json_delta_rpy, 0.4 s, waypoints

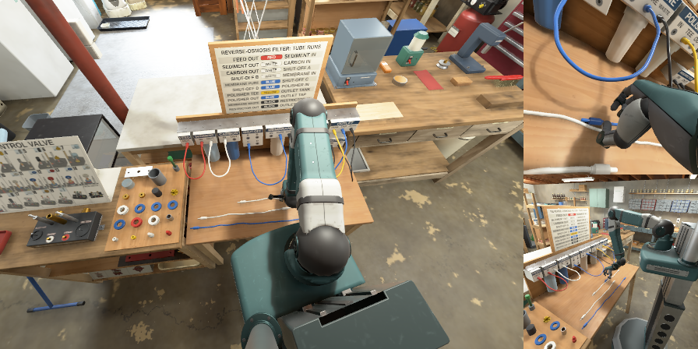R 417 -92 37, 10 15 -98, 85 -53 0, 15, tips 17 26 107, 17 68 108, 6 44 74. Base. Head -18 58. Camera 5 152 980, 50 -16 -85, -31 -95 0

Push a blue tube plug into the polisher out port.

{"arm": {"position": {"x": 5.5, "y": 7.7, "z": -30.8}, "rotation": {"roll": -0.5, "pitch": 0.2, "yaw": 2.0}, "grip": 0.13, "thumb": {"thumb_x": -0.7, "thumb_y": -0.2, "thumb_z": -1.0}, "index": {"index_x": -0.1, "index_y": -3.9, "index_z": -0.9}, "middle": {"middle_x": 0.0, "middle_y": 0.0, "middle_z": -0.6}}, "base": {"forward": 0.3, "left": 0.0, "turn_left": 0.0}}
